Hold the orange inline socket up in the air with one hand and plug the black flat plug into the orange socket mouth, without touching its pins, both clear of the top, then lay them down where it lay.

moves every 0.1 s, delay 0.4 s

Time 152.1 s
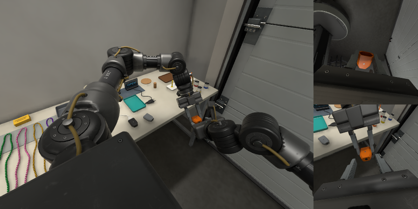C541 R548611349498562578593473523056e599576257 L548620359535578449593473523039e462555380

R501511515501500500500
R501506509
R500502503
hold
R500500499500500500460
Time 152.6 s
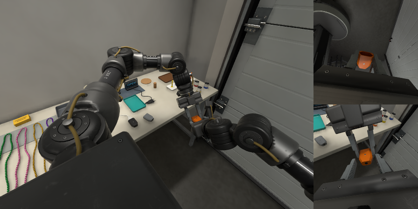C541 R548615354498562578593473523056e597577258 L548620359535578449594473523039e462555380

R500500499500500500460
R500500500500500500460
hold
R500499500500500500460
R500499500500500500490
R500499500500500500490
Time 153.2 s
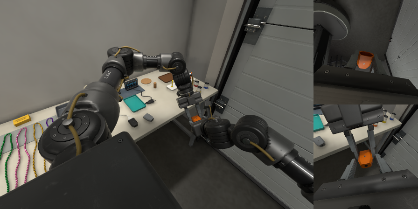C541 R548617356498562579593473523056e597578258 L548620359535578449594473523039e462555380

R500500500500500500490
hold
hold
hold
hold
L500500499500500500517
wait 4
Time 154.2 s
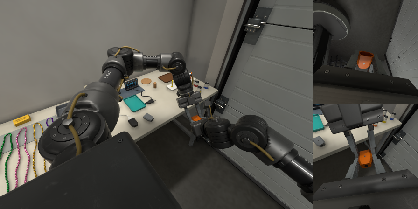C541 R548617356498562578593473524039e597578258 L548620359535578449593473523039e462555380

hold
L498497505
L494491513
L486488524502499501503e491487501
L476488534506497503500
L467492540510496506509
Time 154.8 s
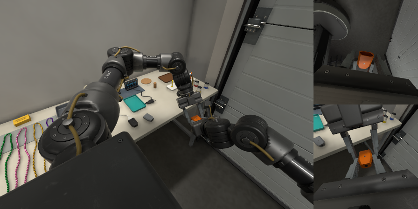C541 R548617356498562578593473524039e596578258 L547620359535578449594473523056e462555380

L461497543513495509500
L458501542515494511506e484483497
L456503543516493511500e481480496
L456502542517493511506e482478495
R500499499 L457502541517493511500e486480495
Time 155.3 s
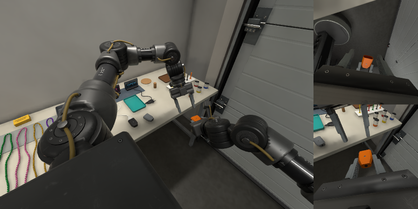C541 R548617356498562578593473524039e597578258 L536616375533584458594476525065e457550380

L457501542517493511505e489487496
L458501542516493511500e489494497
L457501542516493511506e488497497
L457501541517494512500
L457500541517494512505
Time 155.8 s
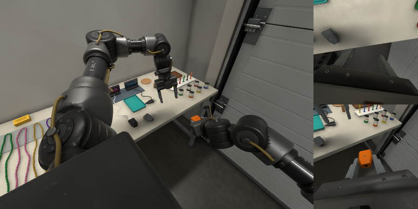C541 R548617356498562578593473524039e597578258 L514617396519597486594486531082e448540377

L458499541517493511500
L456499542517493511506
L455499542517493511500
L455499542517493511506e494502499
L455498542517493512500e496501499
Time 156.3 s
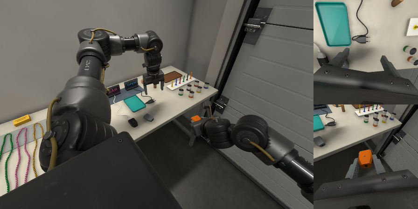C541 R548617356498562578593473524039e597578258 L492617416500599514592494539093e443539376

L457500542517493512504
L460507539517493511500
L466517535517494511500e502517502
L474527528516494510500e508524505
L483530520514495509500e511526504
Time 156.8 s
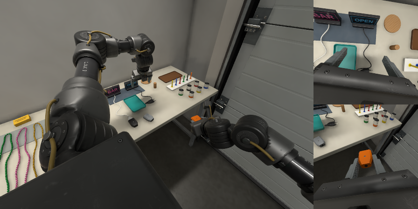C541 R548617356498562578593473524039e597578258 L469617438478589539587499549109e439540375

L490526513511496507500e513521504
L495516508507498504500e508515503
L498507503e502508501
L499502500e498505500
hold
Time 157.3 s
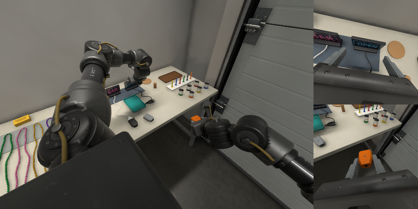C541 R548617356498562578593473523039e597578258 L455628452459572556581501558109e441549377

L500500500
hold
hold
L498505503500499500500
L496512507
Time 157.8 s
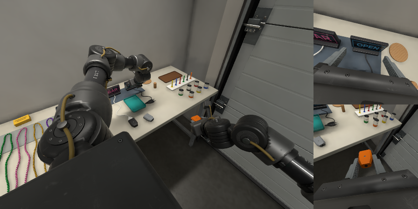C541 R548617356498562578593473524039e597578258 L454631453457568559581500559109e443554377

L495517509500499500500
L494518510
L495516509
L495512506
L497506503
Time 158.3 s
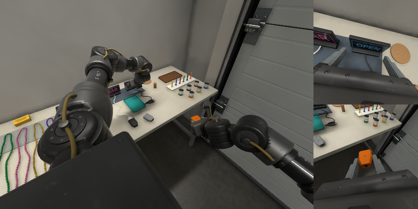C541 R548617356498562578593473523039e597578258 L453634455456568558580500560109e445555378

hold
hold
L500501500500499500460
L500501500500499500460
L500500500500500500460
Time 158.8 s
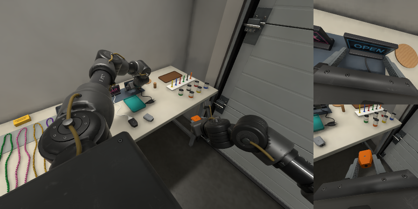C541 R548617356498562578593473524039e597578258 L451640459456568558580500560109e447559378

L500500500500500500490
L500500500500500500490
L500500500500500500490
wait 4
L505494495
L510489489
L516490483
L520494478
